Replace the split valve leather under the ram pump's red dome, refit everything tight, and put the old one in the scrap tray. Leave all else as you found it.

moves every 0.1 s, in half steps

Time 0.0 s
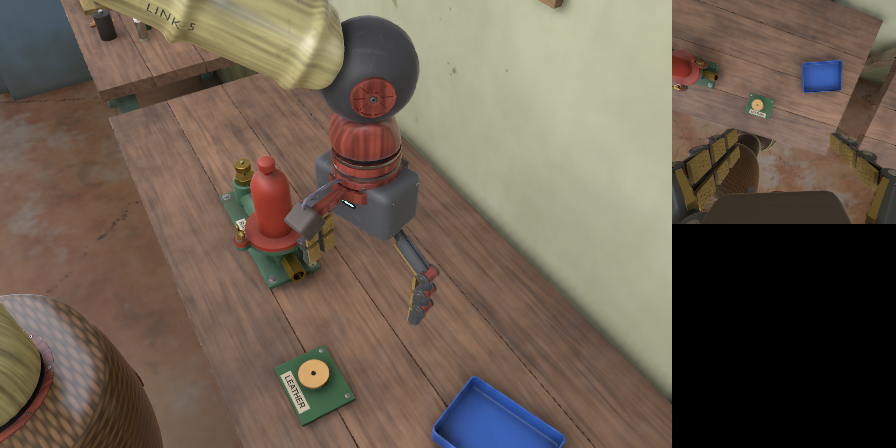C546 R503629351500600500574500433132e409514342

R496496499500500500460
R495496509500498500460
R491496523500496500460
R484504544500492500500
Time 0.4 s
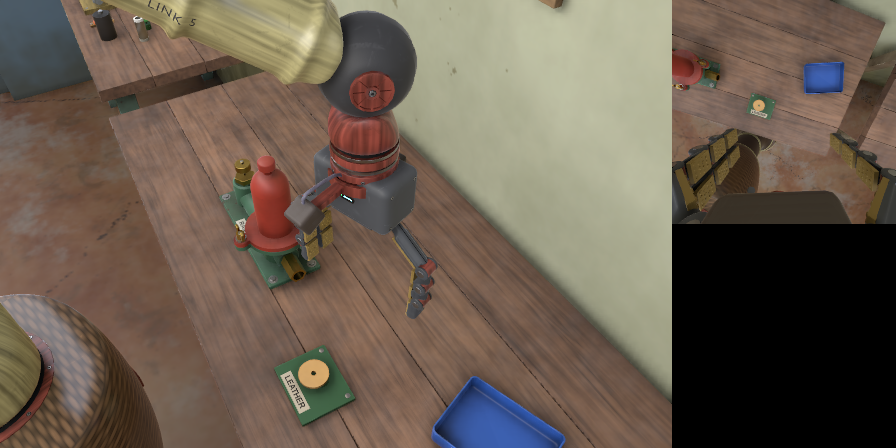C546 R503629353499600500575500434132e409514343

R479518564500486498500
R474534581500478498500
R471544593502470500460
R470550597502464500460
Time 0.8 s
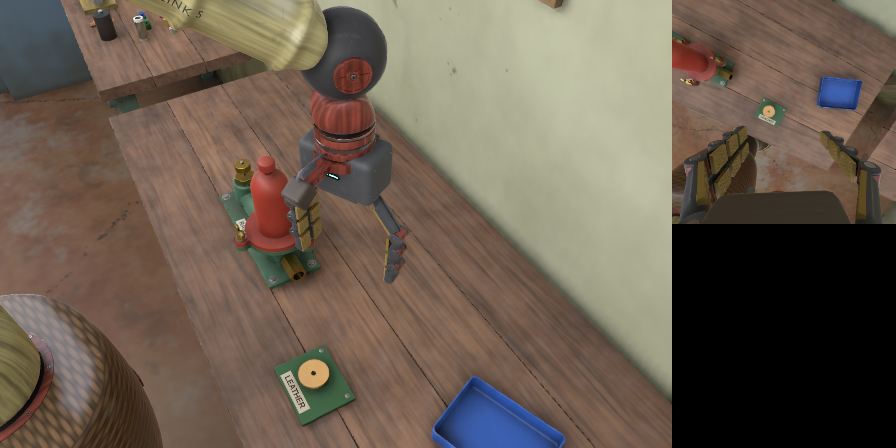C546 R498636370500600499585500448106e409515347

R470552597502460500460
R468554594502456500460
R469554592502454500460
R471556593502454500460
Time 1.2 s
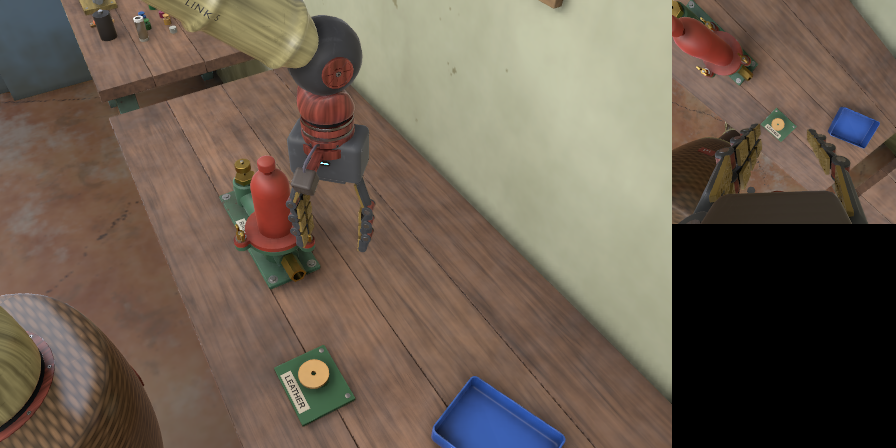C546 R492648390500600499597500476069e413517355

R471558593502454500460
R471560593502452498460
R473560591502452498465
R471562591502454500500
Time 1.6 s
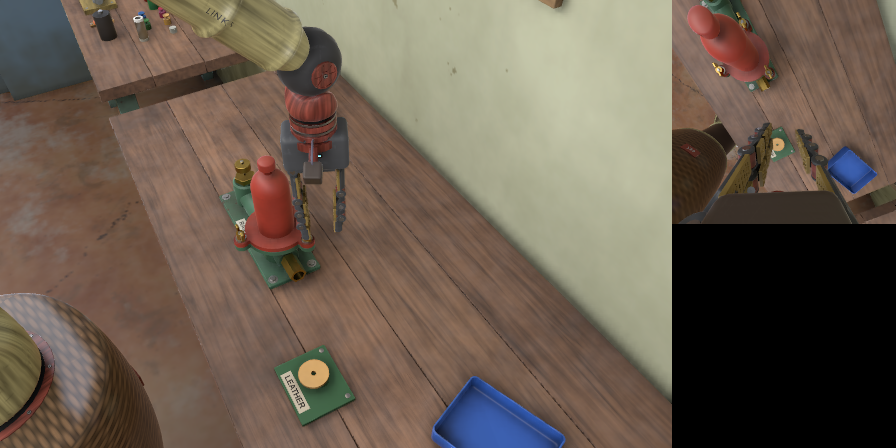C546 R487661409500600499600500508033e418522365

R473562589502456500500
R473564589502458500500
R473566587502462500500
R476566579504468501500
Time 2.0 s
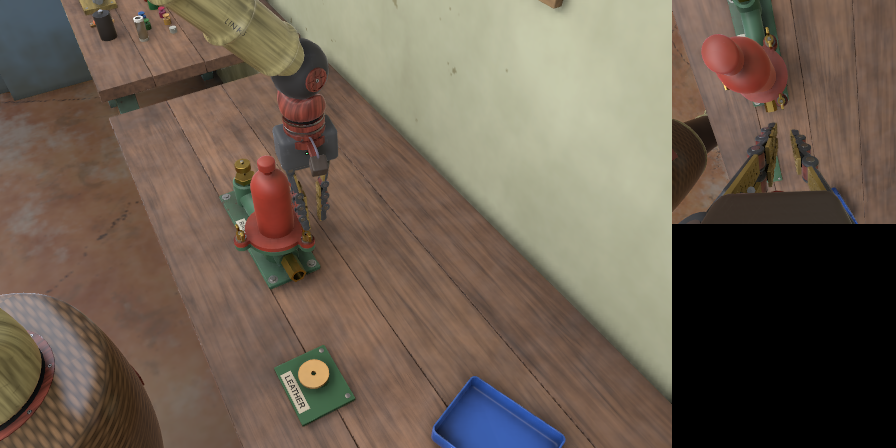C546 R482675427500600498593501535021e423530378

R480562570504474499500
R484550552502482498500
R489536533
R496520514502496500500
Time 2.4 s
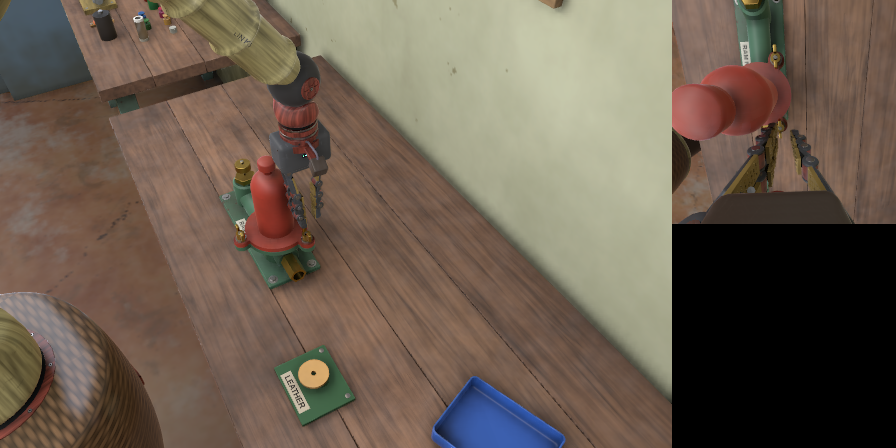C546 R479684437500600499589500545021e426537387

hold
R500498498
hold
hold
hold
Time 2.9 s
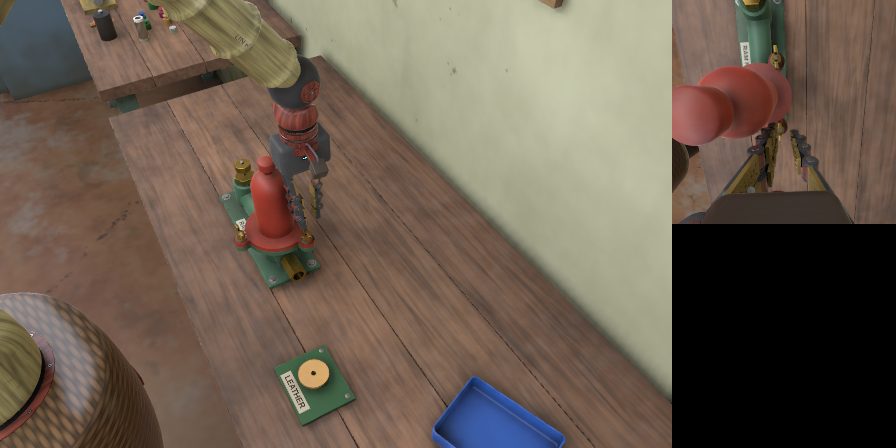C546 R479685437500600500589500546021e427538388

hold
R501496496
R501494496
hold
hold
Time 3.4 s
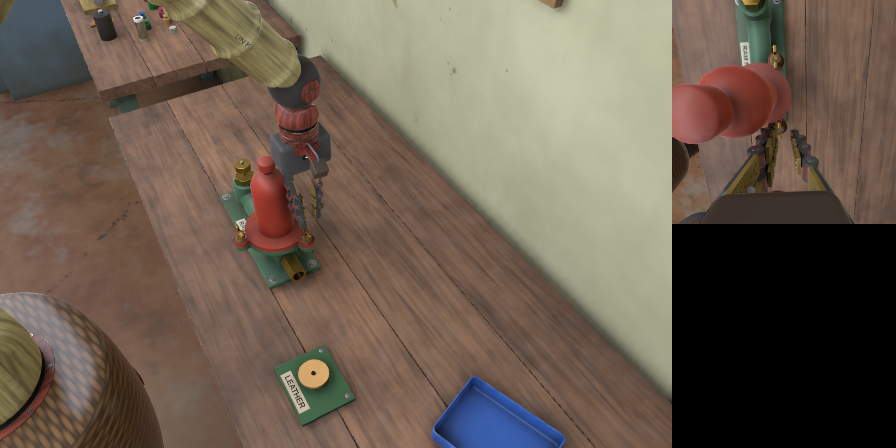C546 R479685437500600500589500546021e427538388

hold
R493506493
R489518490
R488528488
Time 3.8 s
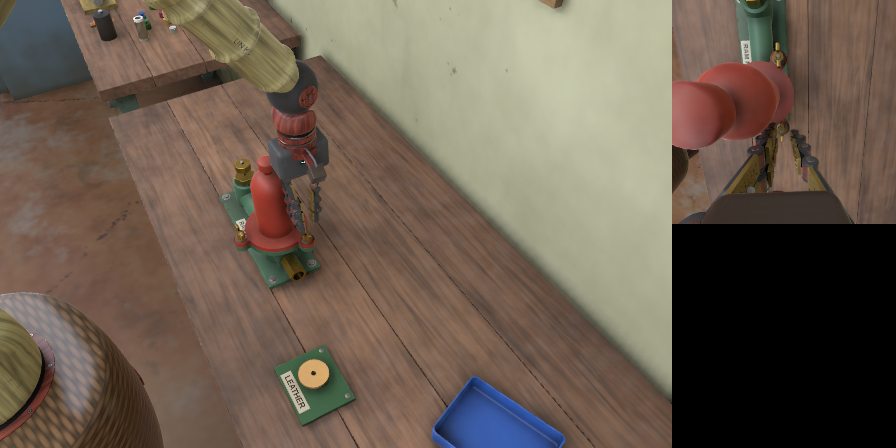C546 R478687436500600500589500546021e427538388

R491532491
R495528493
R499520496500494500500
R500508498500464500500
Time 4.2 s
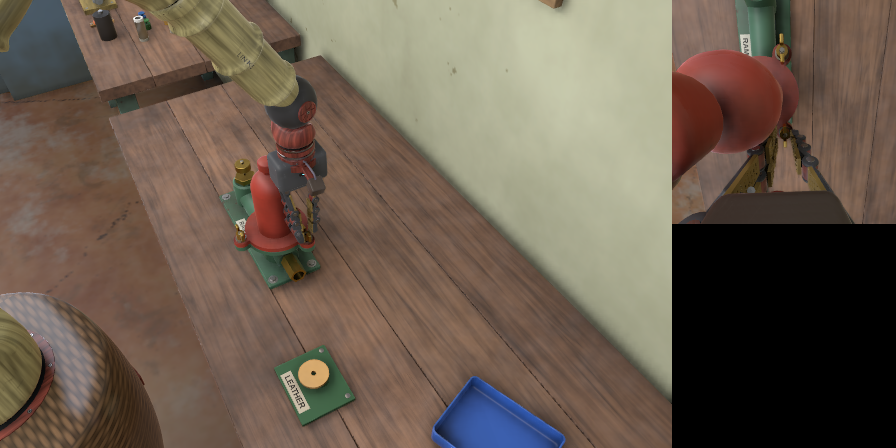C546 R477693436500600500587500549021e429541390

R498500498500430500500
R498496498502408498500
R500496498502404498500
R500498498500404500500
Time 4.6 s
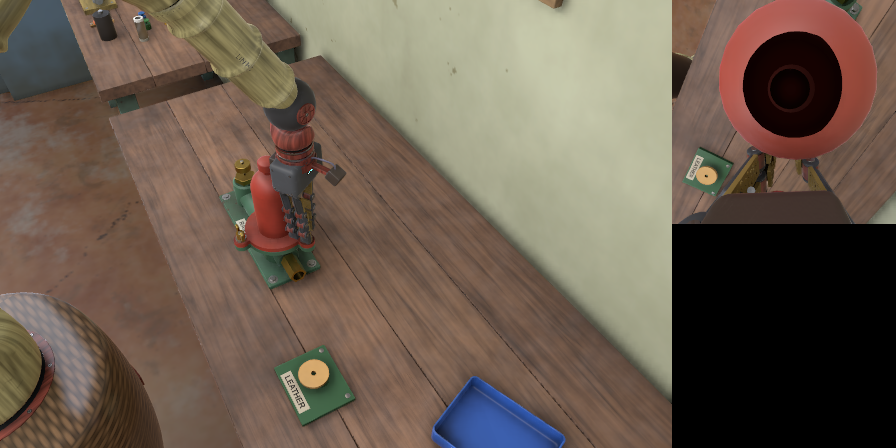C546 R477693436500600500542499591021e429541390

R500498498500404500500
R500496500500404500500
R500496500500404500500
R498496500500404500500
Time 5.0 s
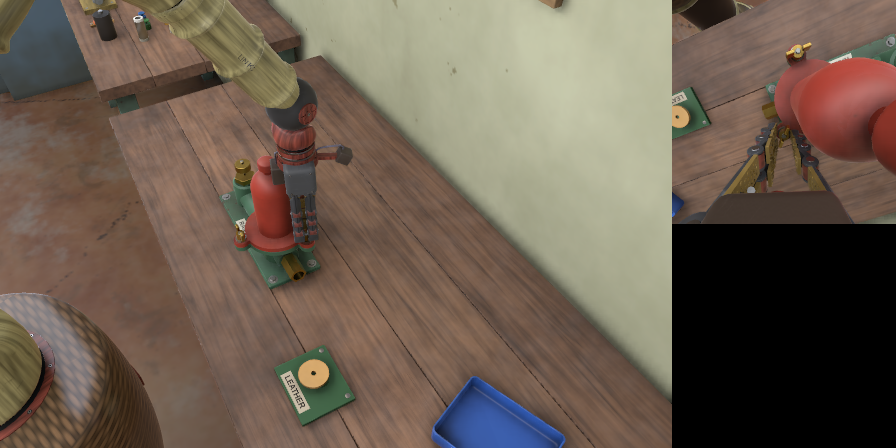C546 R477693436500600500477500597021e429542390

R498494500500412500500
R498480498500458500500
R498466498502512500500
R498470498502566498500
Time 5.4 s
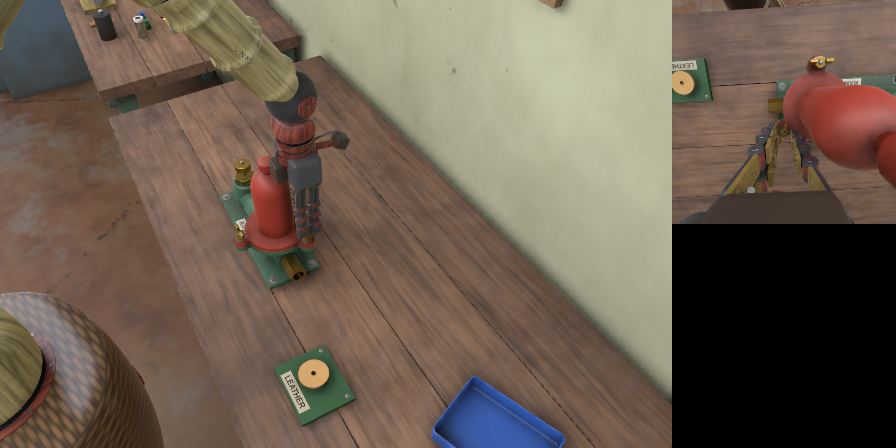C546 R477689436500600501460499592021e428540389

R497488495500600500500
R498498498500616500500
R502498500500620500500
R500498498500620500500
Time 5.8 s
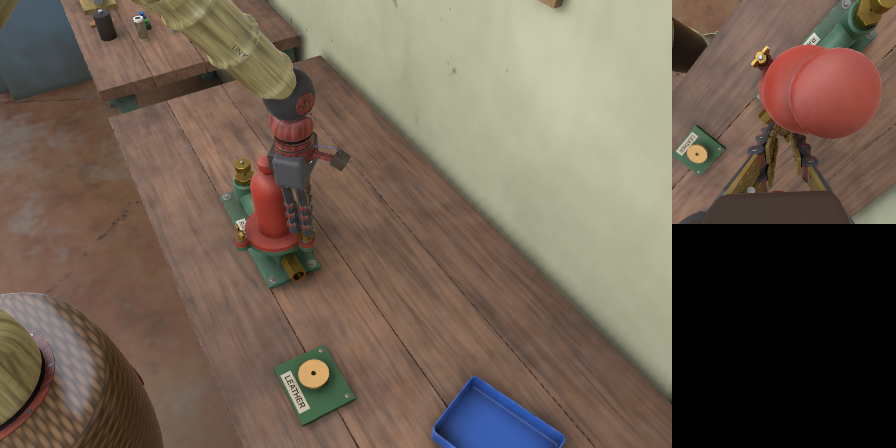C546 R477689436501600500538500593021e427539388

R498496498500620500500
R499496496502620500500
R498496498502620500500
R499498496500620500500
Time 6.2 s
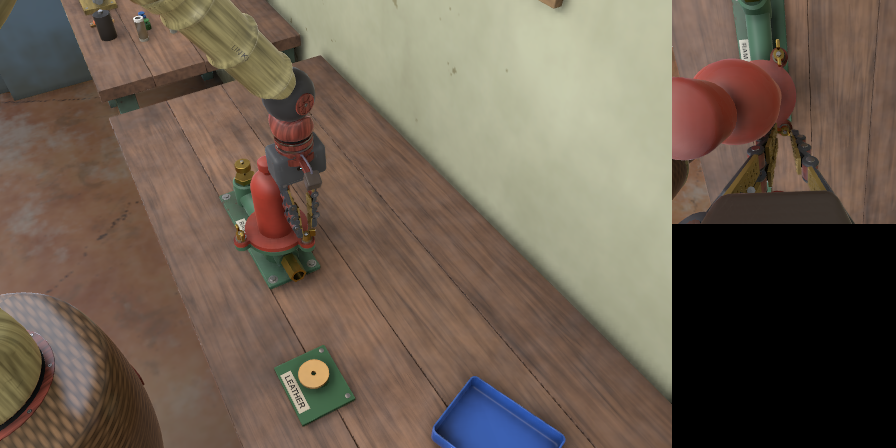C546 R477689436501600500594499534021e427539388

R500498498500620502500
R500498498500618500500
R500496498500618500500
R498496498500620500500
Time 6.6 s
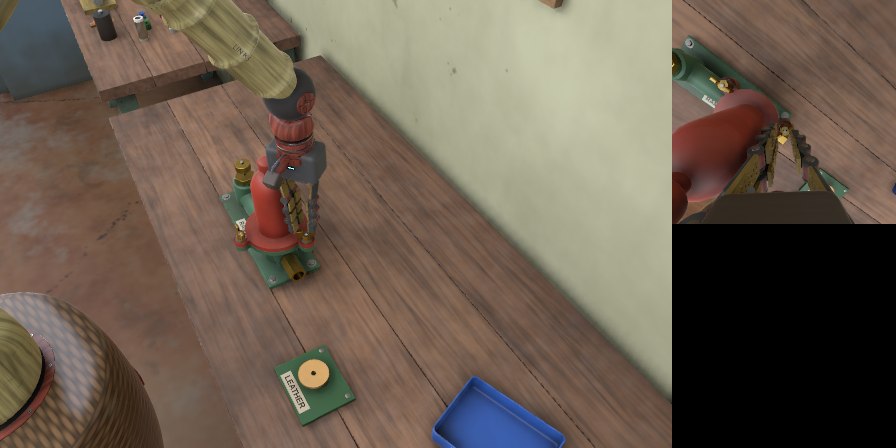C546 R477689436500600499588499453021e427540388

R498496498502620500500
R500496498502620500500
R500498498500610500500
R500514498500556500500
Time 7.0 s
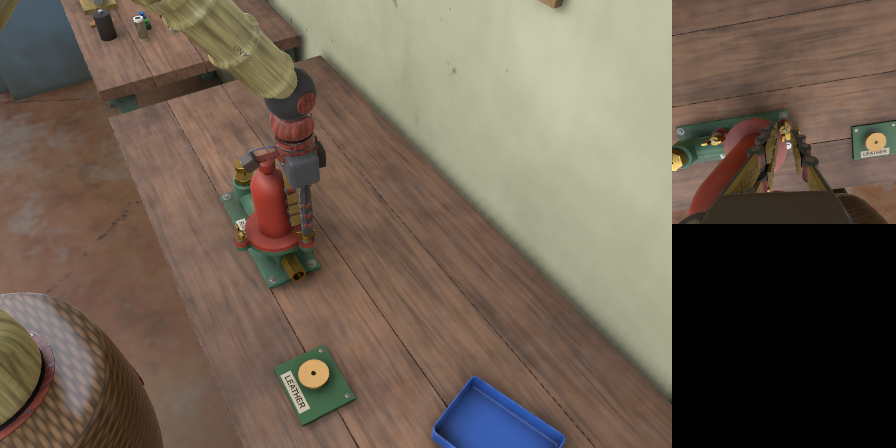C546 R477689436500600499529499404021e427540388

R498528498500494500500
R499522496500434500500
R500506498500400500500
R500496498500384500500
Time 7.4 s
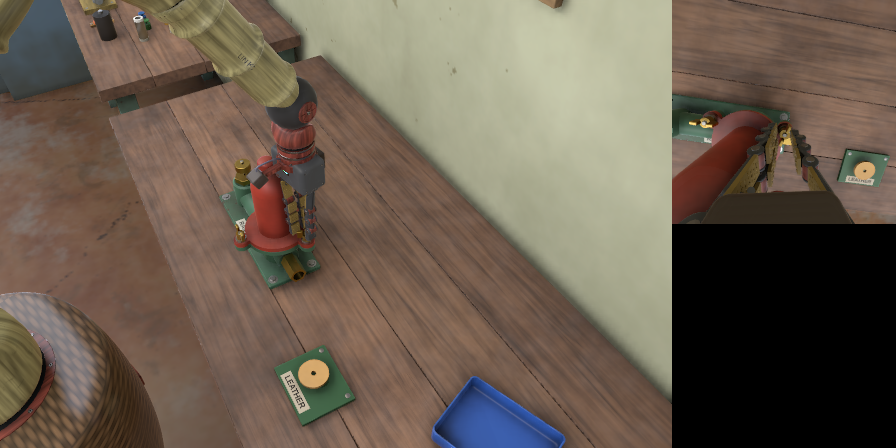C546 R477693436500600499570500429021e429542390

R499496496500380500500
R499496496500380500500
R498496498500380500500
R500496498500380500500
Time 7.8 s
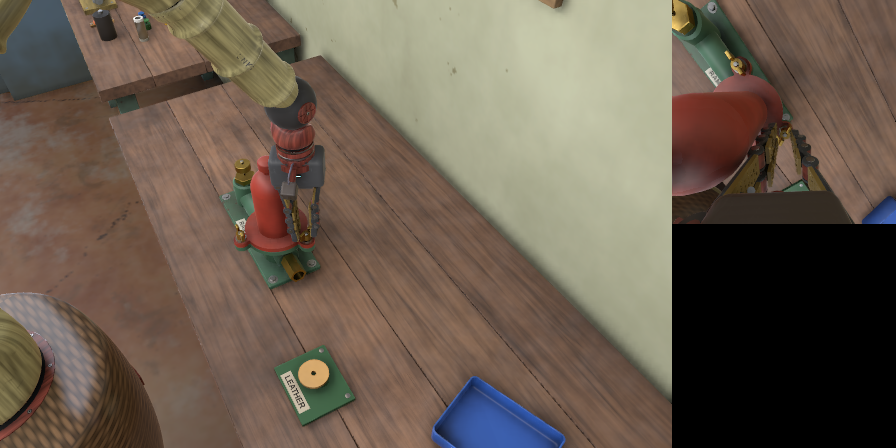C546 R477693435500600499600500505021e429542390

R500496500500380500500
R500496500500380500500
R498496500500380500500
R498496500502380500500
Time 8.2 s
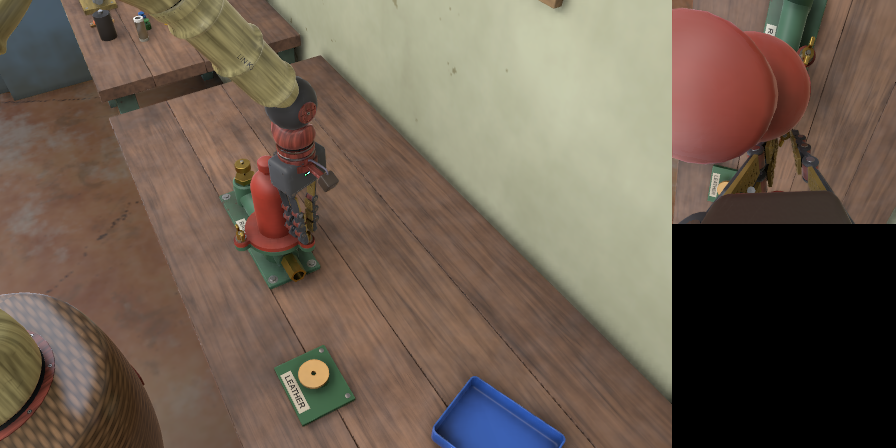C546 R477693435500600500563500578021e429542390

R498496500502380500500
R498498500500380500500
R500498500500380498500
R498496500500380500500
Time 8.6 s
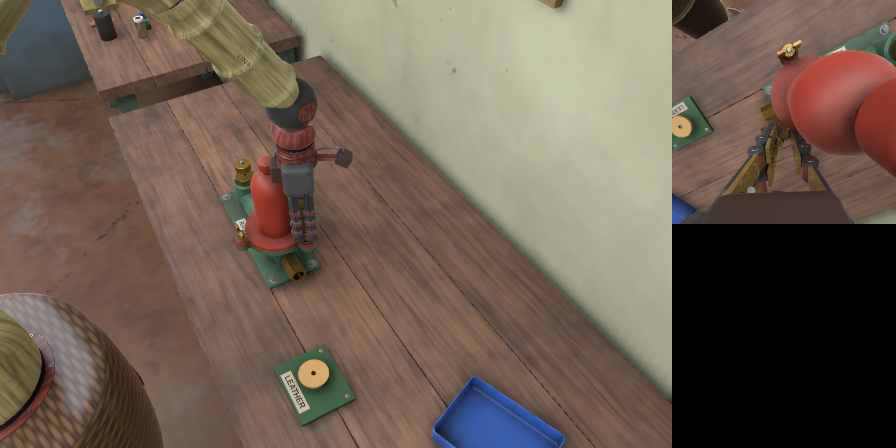C546 R477693436500600500485500599021e429542390

R498496500502388500500
R498496500502428500500
R498496498500470500500
hold
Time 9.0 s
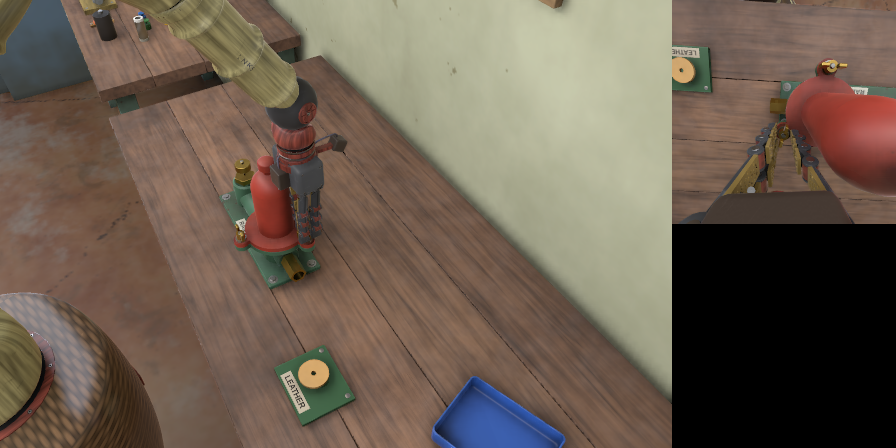C546 R477693436500600500445500583021e429542389

hold
R498480498502518500500
R498466498502538500500
R498470498500572500500
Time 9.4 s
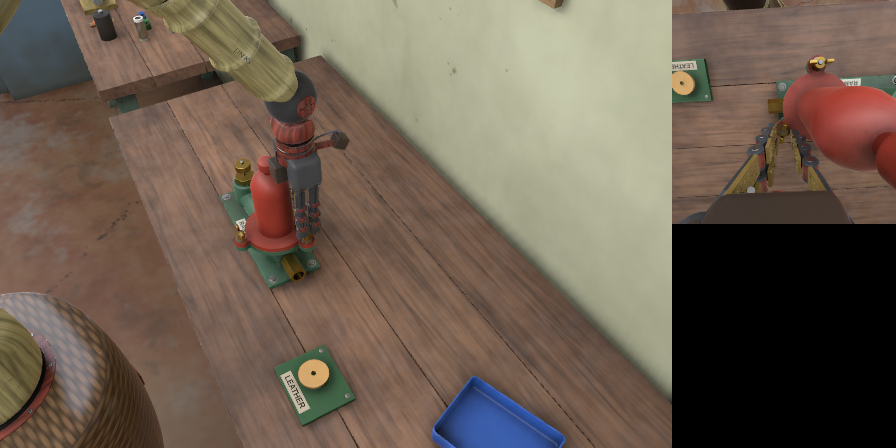C546 R477689436500600501460499592021e427540388

R498488498500600500500
R500498498500616500500
R502498498500620500500
R500496498500620500500
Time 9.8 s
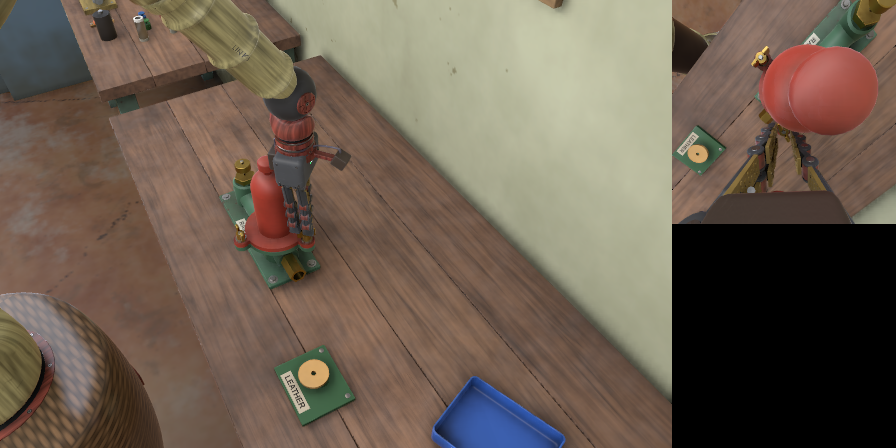C546 R477689436500600500538500592021e427540388

R498498498500620500500
R498496498500618500500
R498496498500620500500
R500496498502620500500
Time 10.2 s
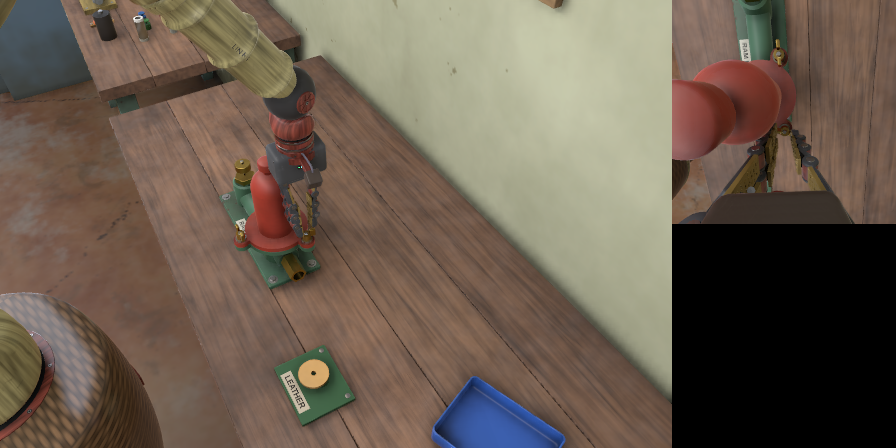C546 R477689436500600500594500534021e427540388

R498498498502620500500
R499498496500618500500
R498496498500620500500
R500496498500620500500
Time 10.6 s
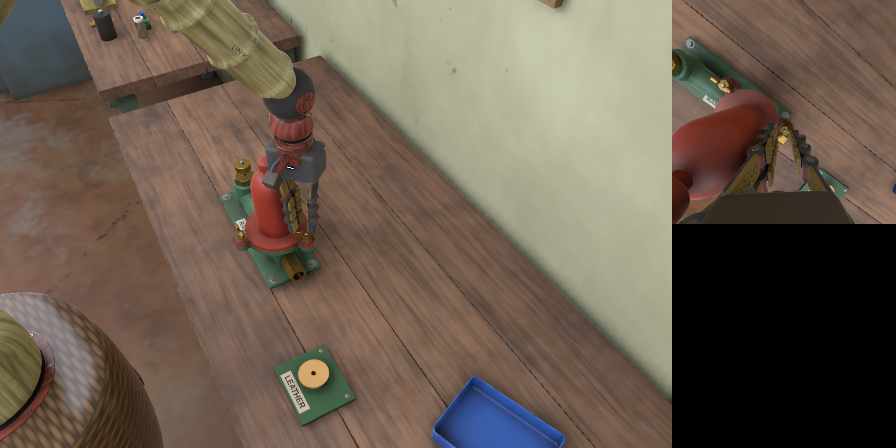C546 R477689436500600500588500453021e427540388

R500496498500620500500
R500498498500618500500
R498500498502608500500
R499514496502556500500
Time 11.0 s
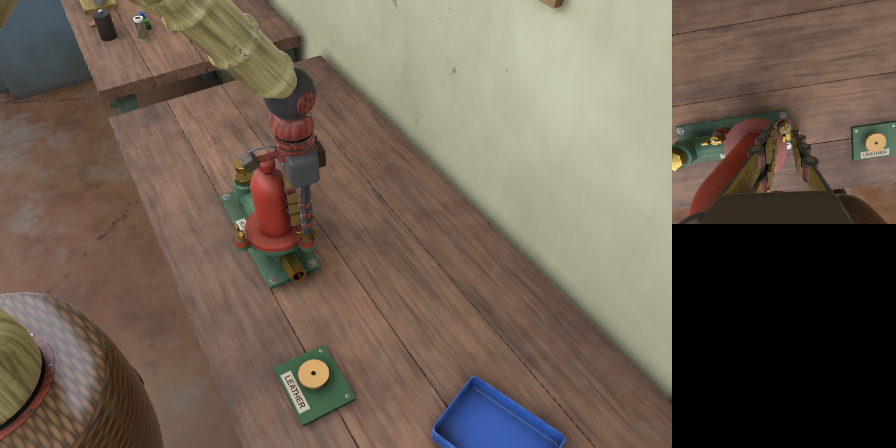C546 R477689436500600500530500405021e427540388

R499526496500494500500
R500522498500436500500
R500508498500400500500
R500496498500384500500
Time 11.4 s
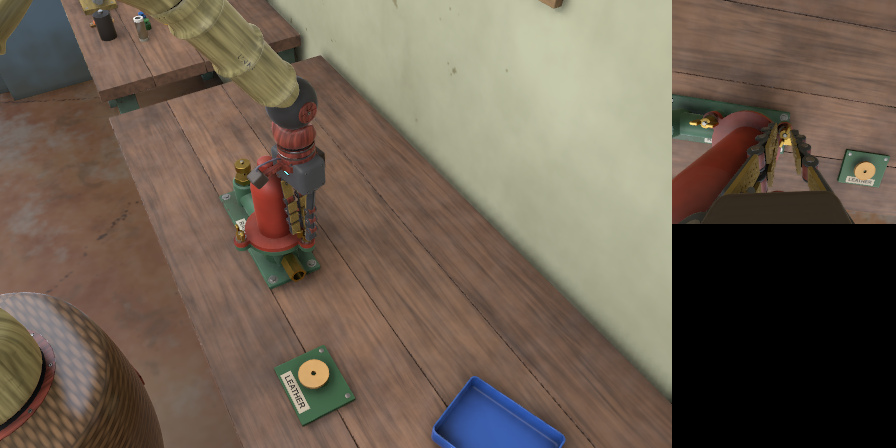C546 R477693436500600500571500429021e428542389

R497496495500380500500
R499496496500380500500
R498496498500380500500
R500496498500380500500
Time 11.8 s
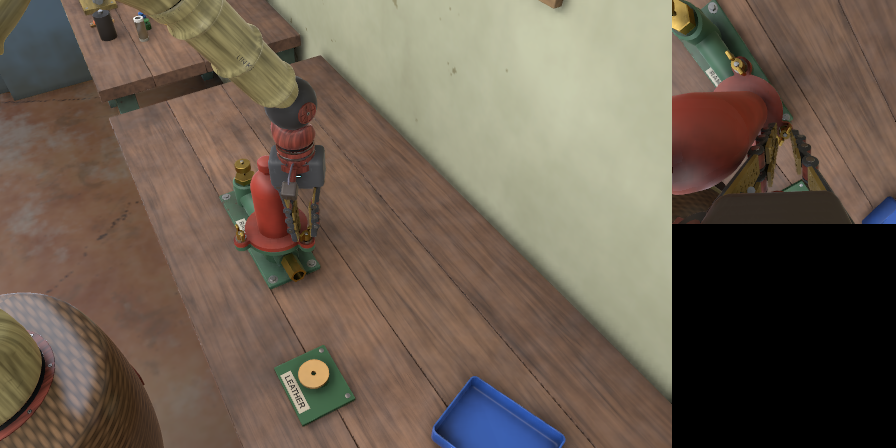C546 R477693435500600500600500505021e428542389

R500496500500380500500
R500496500500380500500
R498496500500380498500
R498496500502380498500
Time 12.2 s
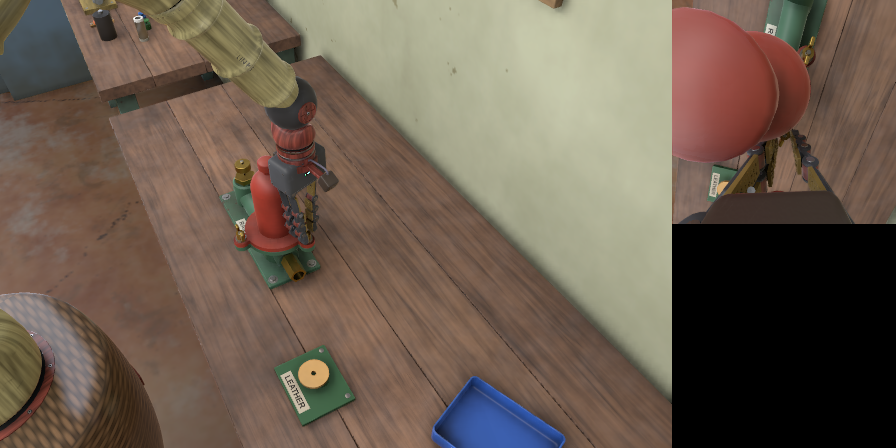C546 R477693435500600500563500578021e428542389

R498496500500380500500
R498496500500382500500
R500496500500382500500
R500496500502380500500
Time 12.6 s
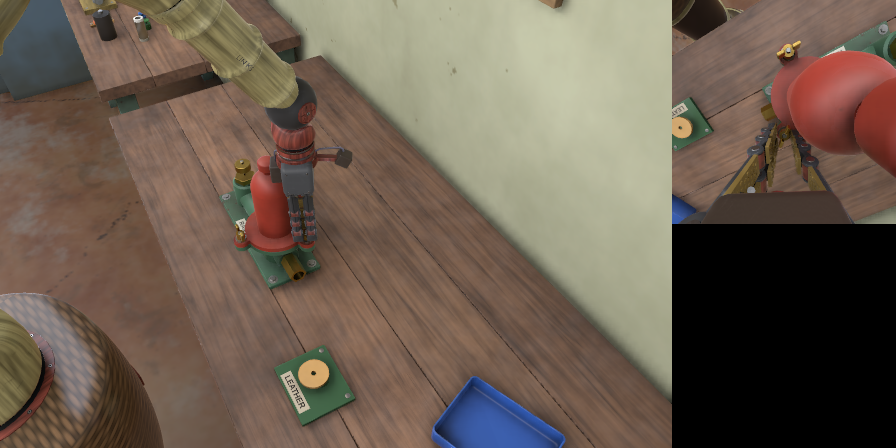C546 R477693435500600500485500599021e428542389

R498494500500390500500
R498480500500442500500
R498466500500506500500
R498470498502566500500
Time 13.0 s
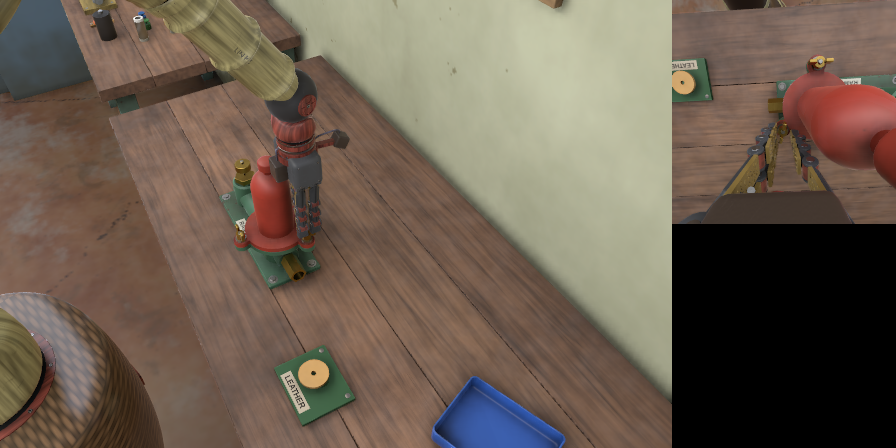C546 R477689436500600500460500592021e427541388

R497486495500600500500
R499498496500616500500
R502498498500620500500
R500498498500620500500
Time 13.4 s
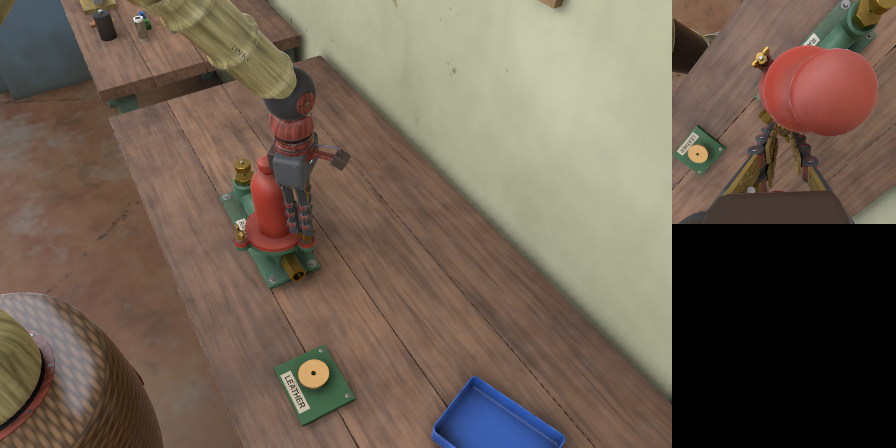C546 R477689436500600500538500592021e427540388

R498496498500620500500
R498496498500620500500
R499496496500620500500
R500496498500618500500
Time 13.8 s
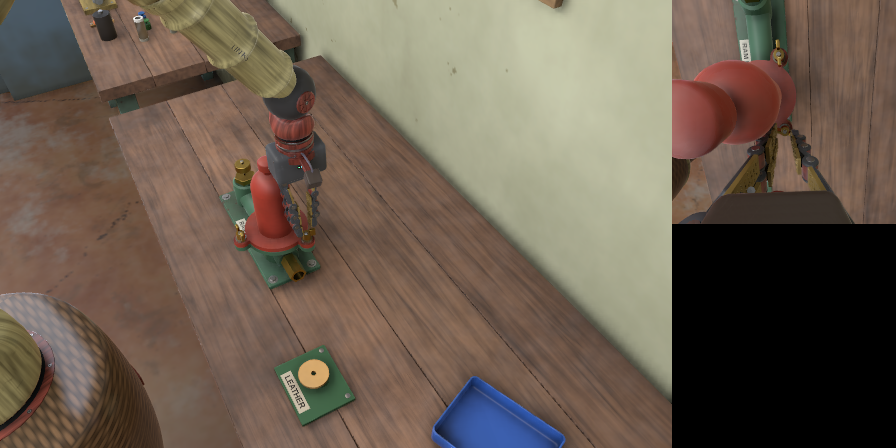C546 R477689436500600500594500534021e426540388

R500498498502618500500
R500498498502620500500
R499498496500620500500
R498496498500620500500
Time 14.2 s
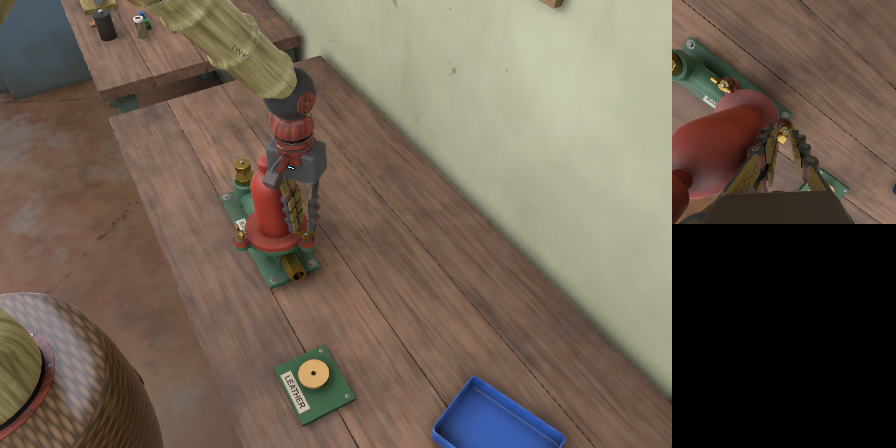C546 R477689436500600500588500453021e426540388

R498496498500620500500
R500496498500620500500
R500500498500608500500
R500514498500556500500
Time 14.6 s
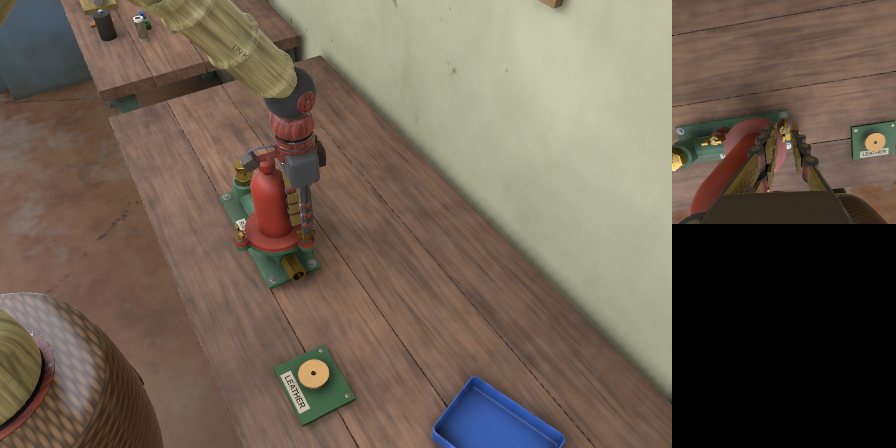C546 R477689436500600499530499405021e427540388

R498526498500494500500
R498522498500436500500
R500506498502400500500
R500496498502382500500
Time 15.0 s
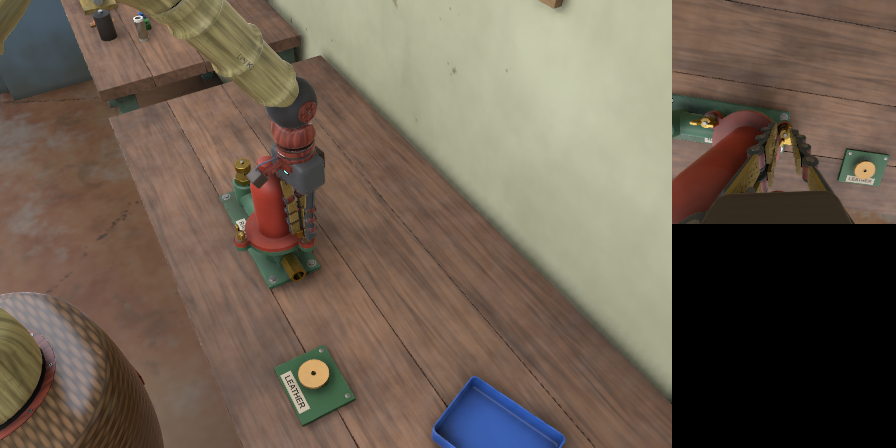C546 R477693436500600500570500429021e428542389

R499494496500380500500
R498496498500380500500
R500496498500380500500
R500496498500380500500
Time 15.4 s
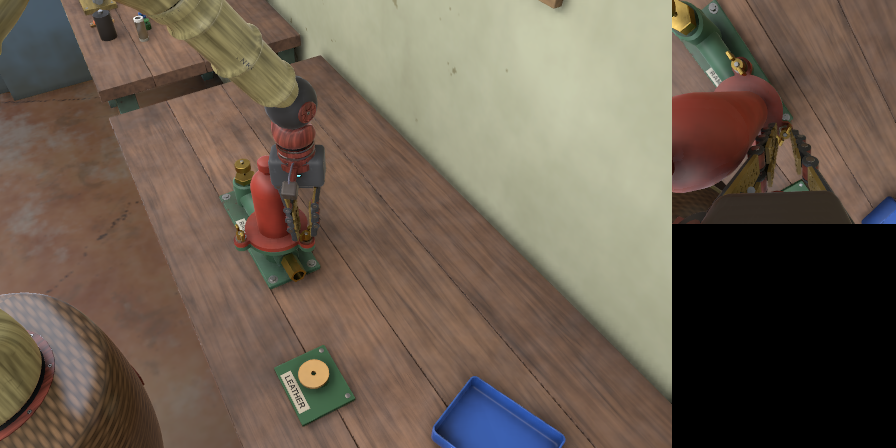C546 R477693435500600500600500505021e428542389

R500496500500380498500
R498496500500380498500
R498496500500380500500
R498496500500380500500
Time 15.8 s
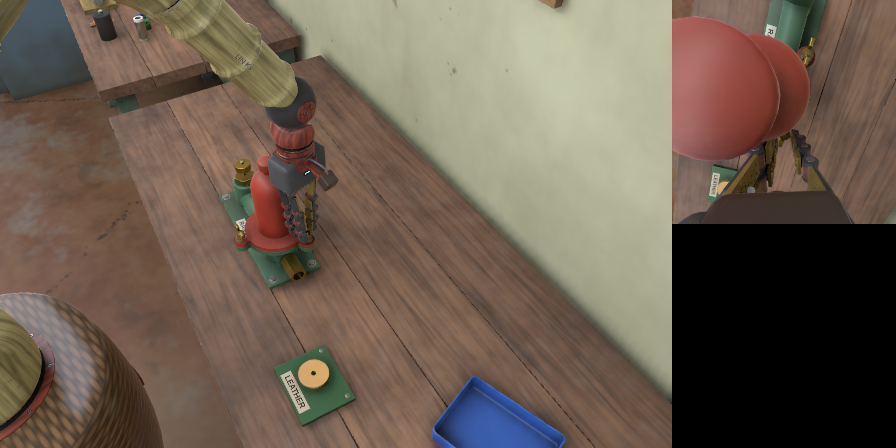C546 R477693436500600500563500578021e428542389

R498498498500382500500
R500498498500382500500
R500496500500380500500
R498496500502380500500
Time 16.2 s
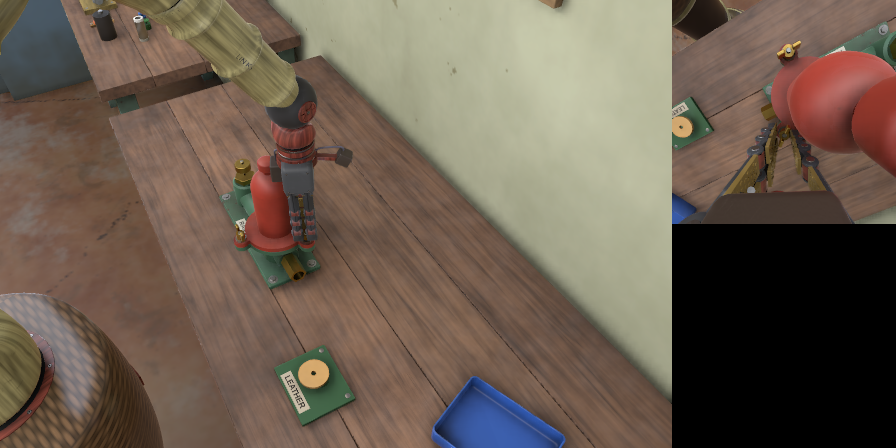C546 R477693435500600500485500599021e428542389

R498496500502388500500
R496496497500426500500
hold
hold
